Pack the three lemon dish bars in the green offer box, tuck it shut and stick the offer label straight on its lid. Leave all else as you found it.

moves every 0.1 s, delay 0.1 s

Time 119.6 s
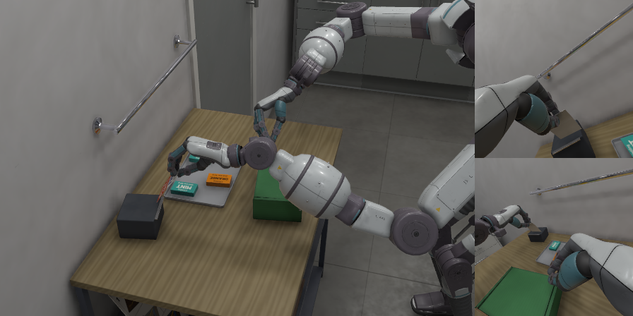C536 R523743615497574433400500504000t521549653i530564654m506563654e608703752 L459734564432573507573568493000t522451652i530435654m506434654e613754515

L554499519500501502500
L553500519
L553500520500500501500
L554501521500500502500
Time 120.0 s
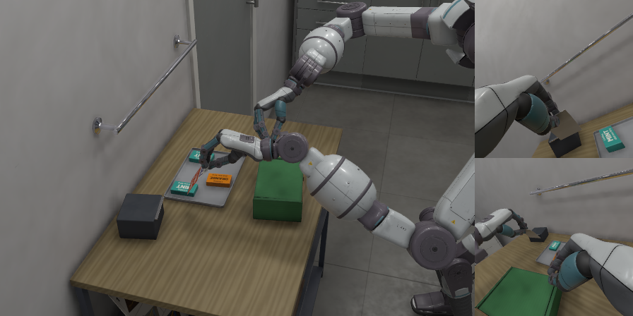C536 R523743615497574433400500504000t521549653i530564654m506563654e608703752 L481733571430571507571570492000t522451652i530435654m506434654e626764513

L554503521500501502500e534522501
L554503520e534519500
L554503519500501501500e534518501
L554504519e536518504
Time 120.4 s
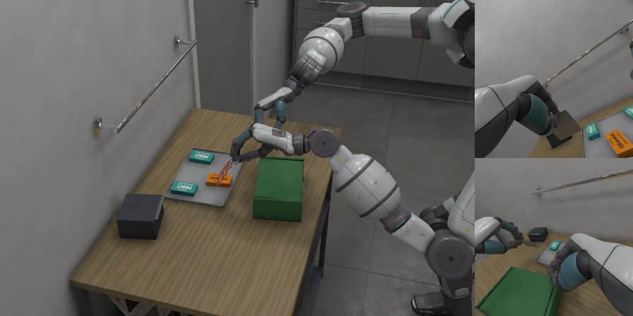C536 R523743615497574433400500504000t521549653i530564654m506563654e608703752 L503733579428569508569572492000t521451652i530435654m506434654e640773513

L554505518500500501500e537518504
L550503516500500501500e534515504
L543504513500500501500e530513504
L529503509
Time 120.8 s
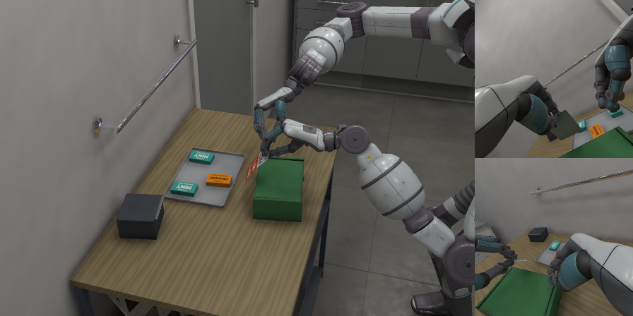C536 R523743615497574433400500504000t521549653i530564654m506563654e608703752 L524734585427568508567574492000t522451652i530435654m506434654e654780515

L517503505
L507501502
hold
hold
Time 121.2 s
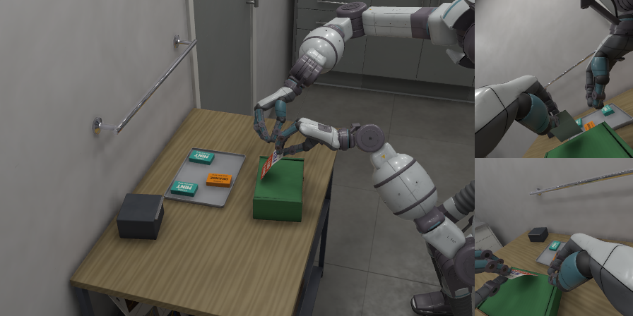C536 R523743615497574433400500504000t521549653i530564654m506563654e608703752 L533735588426567508567574492000t521451652i530435654m506434654e660782516

L499502499501500500500
L498504499502500500500
L497506499502499500500
L498507499502499500500
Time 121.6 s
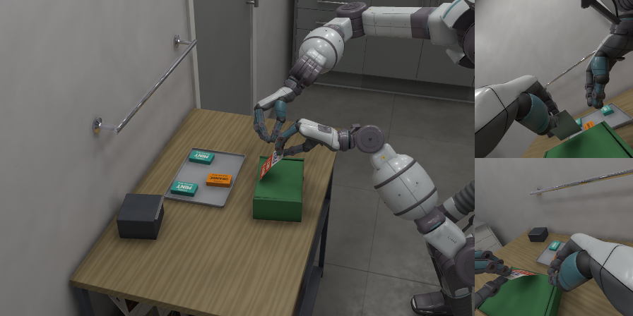C536 R523743615497574433400500504000t521549653i530564654m506563654e608703752 L533736587427567509567574493000t521451652i530435654m506434654e661782516

L501509499
R500500499 L504511499
R499501494 L508511499
R498502486 L511512498m500505498
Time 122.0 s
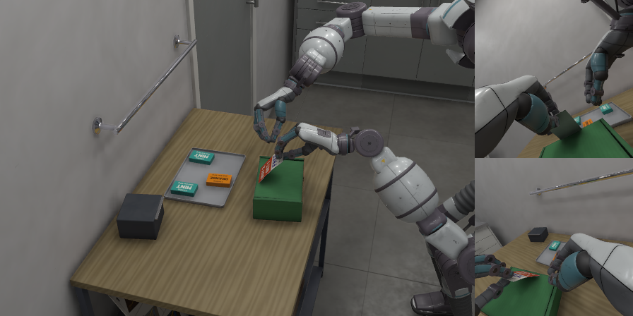C536 R523743615497574433400500504000t521549653i530564654m506563654e608703752 L533739587427567510567574495000t521451652i530435654m506434654e664784517

R496505472 L512513498
R494507460501499500500e475510468 L511514498
R492509451e472511462 L510515499
R492509451e473512460 L509515499
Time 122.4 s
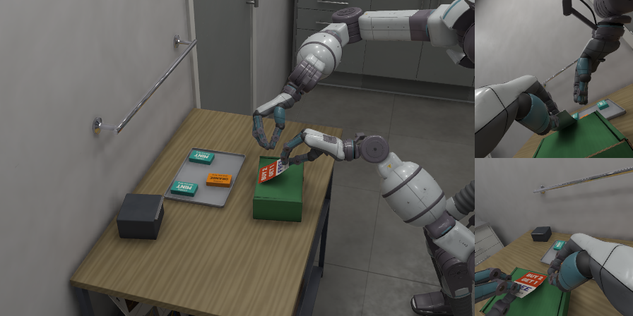C536 R522745605498574433400500504000t521549653i530564654m506563654e602706744 L537744586427567509567574495000t521451652i530435654m506434654e672785517

R495512458e480514465 L509516499
R498514467e486514472 L508515499
R500514479e493512481 L505511500
R501516488e497512489 L503507500
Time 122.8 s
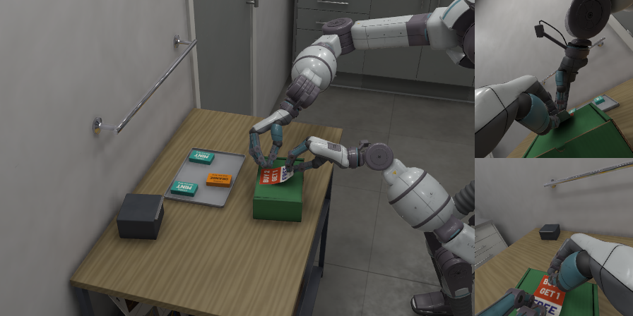C536 R519749588498575433400500503000t521549653i530564654m506563654e593711730 L541750586426567509567574495000t521451652i530435654m506435654e679786517

R499514495e500509495 L501503500
R497512498
R497508499
R498508499
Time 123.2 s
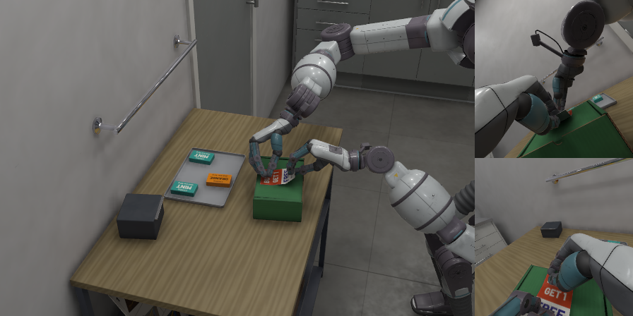C536 R519754585498574433400500503000t521549653i530564654m506561652e592714727 L541752586427567509567574495000t521451652i530435654m506434654e681787517

hold
R499507500
hold
hold
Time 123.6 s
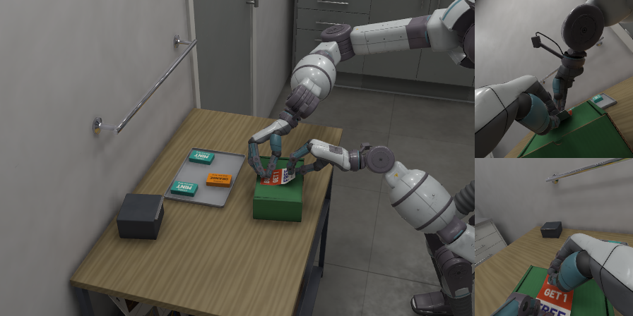C536 R518754584498574433400500503000t521549653i530564654m506559651e592714726 L541752586426567509567574495000t521451652i530435654m506434654e681787517

Lt501494498i500506498m501504498
Lt500498499i500502499m500501499
Lt500501500i500499500m500499500
hold
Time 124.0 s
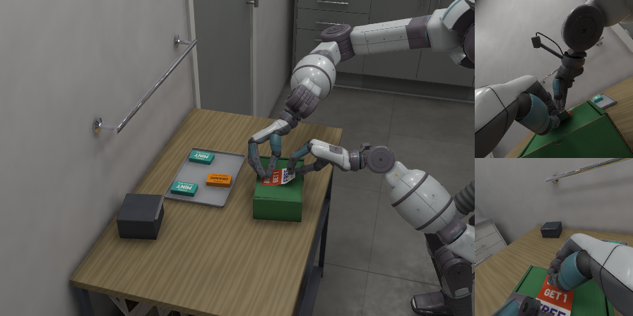C536 R518754584498575433400500503000t521549653i530564654m506559651e591714726 L542752586426567509567574495000t522452652i530436654m506435654e681787517

Lt500501500i500499500m500499500
Lt500501500i500499500m500499500
Lt500503500i500497500m500497500
Lt500508500i500492500m500492500
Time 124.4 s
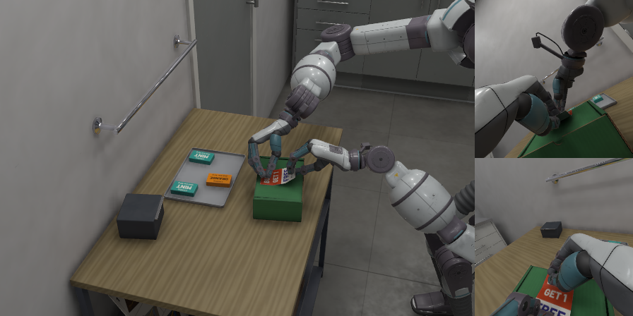C536 R518754584498575433400500503000t521549653i530564654m506559651e591714726 L542752586426567510567574495000t521453652i530434654m506433654e681787517

Lt500510501i500492501m500492501
Lt500509501i500493501m500494501
Lt500507501
L501500500
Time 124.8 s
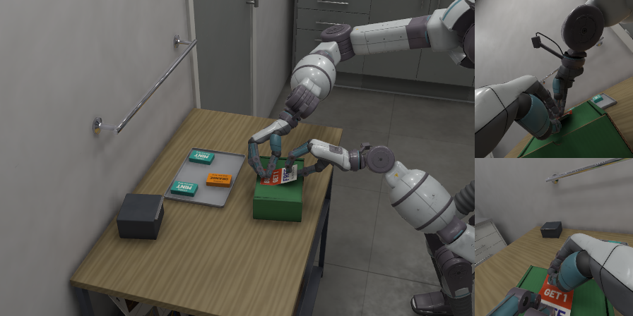C536 R518754584498574433400500503000t521549653i530564654m506559651e591714726 L542752586427567510567574495016t521462653i530426654m506425654e681787517

L502500500i500499500m500499500
L503499500t500501500
Lt501500500
Lt500499500
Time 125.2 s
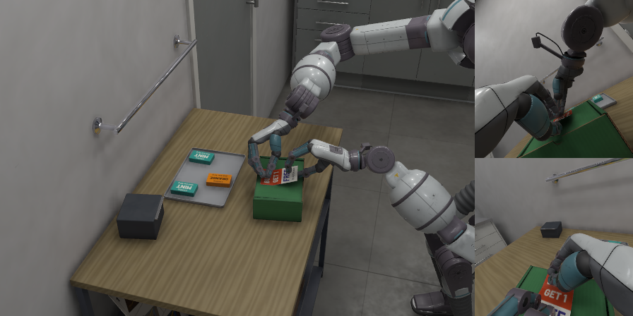C536 R518755584498574433400500503000t521549653i530564654m506558650e591714726 L542752586426567510567574495021t521465653i530424654m506424654e682787517

L502500500t500498500
Lt500496500
Lt500496500
L499501499
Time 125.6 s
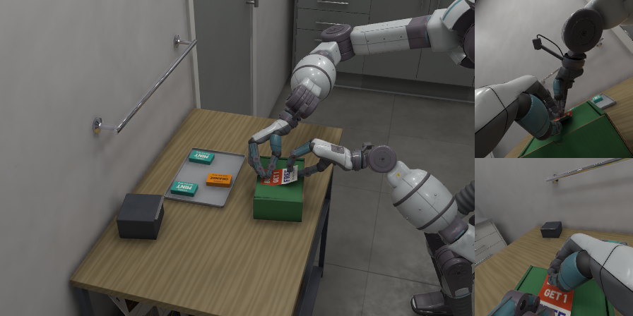C536 R518755584498575433400500503000t521549653i530564654m506558650e591714726 L543751586426567510567574495019t522463653i530424654m506424654e682787517

hold
hold
hold
hold
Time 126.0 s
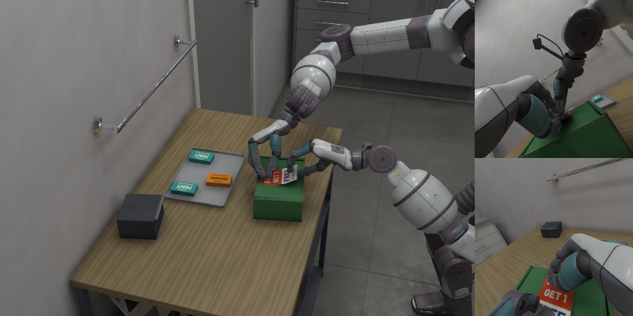C536 R518755584498575433400500503000t521549653i530564654m506558650e592714726 L543751586426567510567574495017t522461653i530424654m506424654e682787517

hold
L499501500
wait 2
R501506502 L500501499
R503506503 L502501499499501500500
R503504503 L506501498498502501500
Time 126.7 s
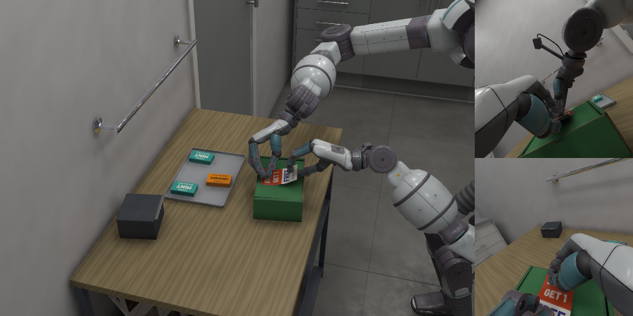C536 R518754584498574433400500503000t521549653i530564654m506559651e592714727 L543752585427567510567574495016t522461653i530424654m506424654e682787516

R501503502 L511501497498502501500
R500499502 L516500496498502500500e514494485
R501494501 L518498495e514493484
R508494500 L515494489499503499500
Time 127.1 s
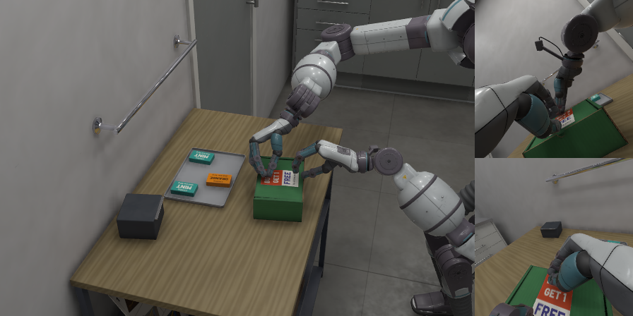C536 R519754585498575433400500503000t521549653i530564654m506562653e592714727 L548751584426567510566574491016t522461653i530424654m506424654e686785512

R516498498 L510490481500504498500
R514506498 L503486472499507497500
R506509499 L499484468499508496500
R500503500e500499501 L496483465499509496500
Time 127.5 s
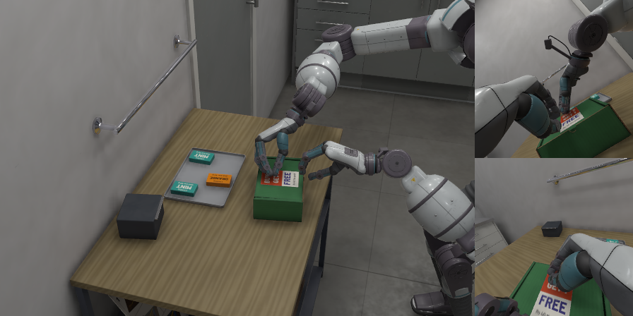C536 R524754584498575433400500503000t521549653i530564654m506563653e593715728 L551747576429569514567572485016t522461653i530424654m506424654e688777498

R501496500e498494501 L496483465499509496500
R509495499e500497502 L496483465499509496500
R516498498e503502503 L496483466499509496500
R514505499e504506502 L497483467499509496500
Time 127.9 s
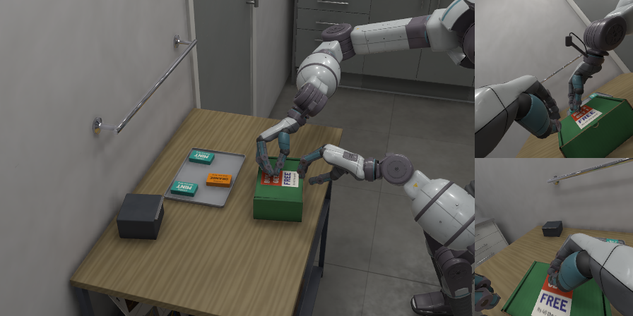C536 R526753584498575433400500503000t521549653i530564654m506563653e593715729 L550741563435573521569568476016t522461653i530424654m506424654e684755472

R506508500e503506501 L497484469499508496500
R501503500e500501500 L497487476500506497500
R501496500 L498492485500504498500
R509495499 L499497493
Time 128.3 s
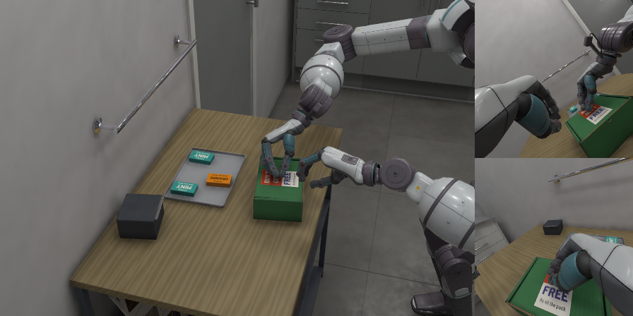C536 R528754584498575433400500503000t521549653i530564654m506563653e594716729 L549736552441576527569565468016t522461653i530424654m506424654e684728454

R515498498
R514505499
R506508499
R500503500
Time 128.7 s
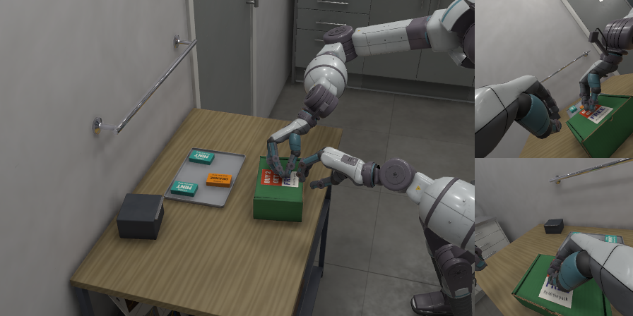C536 R533754583498575433400500503000t521549653i530564654m506563653e595717730 L549735551442576527569565467016t522461653i530424654m506424654e684724452

R501496500
R509495499e500497502
R516498498e501500502
R514505498e503504501
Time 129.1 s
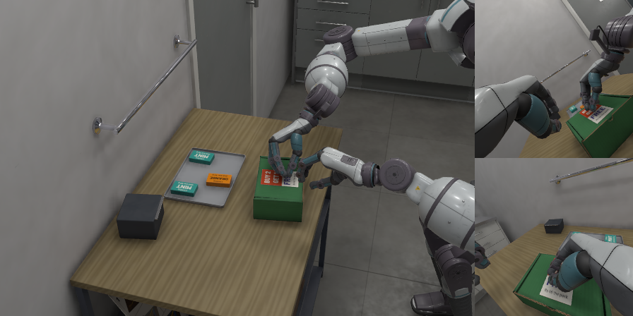C536 R535753583498575433400500503000t521549653i530564654m506563653e595718730 L549735551442576527569564467016t522461653i530424654m506424654e684724452

R506509499e503506500
R500502500e501501500
R501496500e499498500
R509495499e500499501
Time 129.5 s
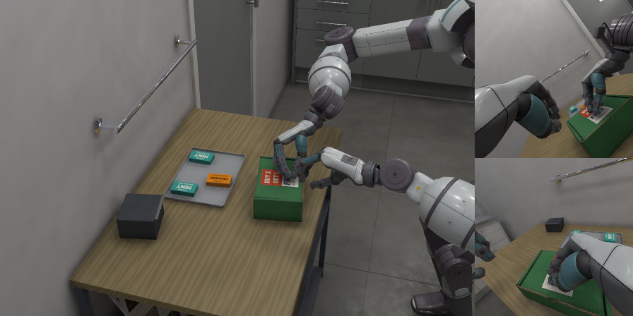C536 R537754583498575433400500503000t521549653i530564654m506563653e596719730 L549735551442576527569564467016t522461653i530424654m506424654e684724452

R517498498e502502501
R514505498e503506501
R506507499e502505500
R500498501e500499501
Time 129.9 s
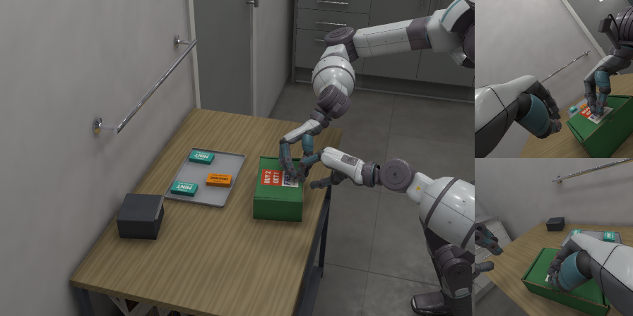C536 R542754582498574433400500503000t521549653i530564654m506563653e596719730 L549735551442576527569565467016t522461653i530424654m506424654e684724452

R499486503e498491503
R499485502e498491503
R500493501
hold
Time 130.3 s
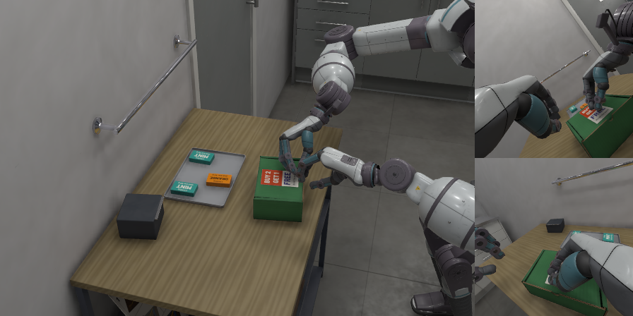C536 R542751583498575433400500503000t521549653i530564654m506563653e596718731 L549735551442576527569564467016t522461653i530424654m506424654e684724452

hold
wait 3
L501499501
hold
hold
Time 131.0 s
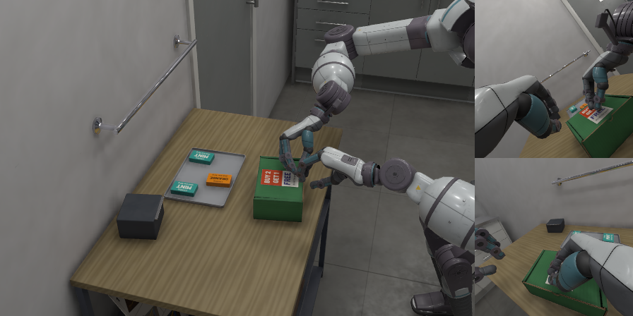C536 R542750583498575433400500503000t521549653i530564654m506563653e596717731 L549735551442576527569564467016t522461653i530424654m506424654e684724452

hold
R497495509t501499500i499501500m500504501 Lt500503500i500496500m500496500
R493489518t500485501i500515502m499516502 Lt500507500i500493500m500493500
R489483530t501476502i501537503m500529502e510481525 Lt500510500i500490500m500490500
R487480536t500468501i500537501m500531501e513477530 Lt500511500i500489500m500489500
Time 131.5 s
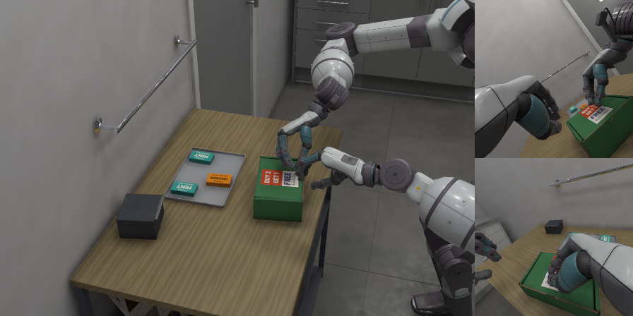C536 R540748587498575433400500503009t521542653i530572655m506572655e597716734 L549735551442576527569565467025t522465653i530419654m506419654e684724452

R486478541t500475499i500524498m500521499e516475533 Lt500511500i500489500m500489500
R485477540m500514499e517476532 Lt500512500i500489500m500489500
R485478540t500494499e517476529 Lt500512500i500489500m500489500
R485478539m500505500e518477527 Lt500511500i500490500m500490500
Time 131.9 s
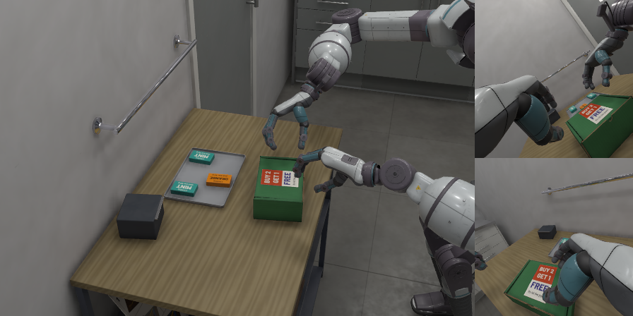C536 R535739603498574433400500503067t521514653i530602655m506600655e603706746 L549735551442576527569565467053t521478654i530405655m506405654e684724452

R488482533e516480522 Li500493500
R491486525
R495492513
L500501499
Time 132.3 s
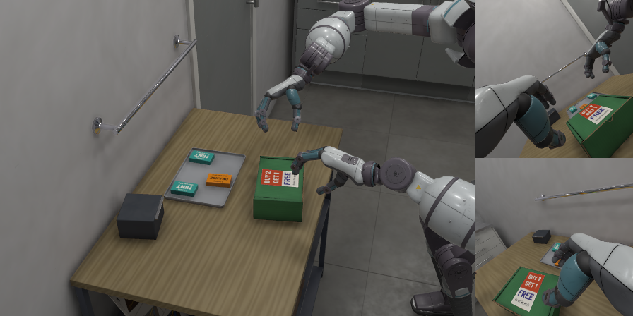C536 R531732616498574433400500503070t521513653i530603654m506603655e610698755 L549735551441576527569565467069t521487653i530397655m505397654e684724452

R500500500
hold
hold
hold
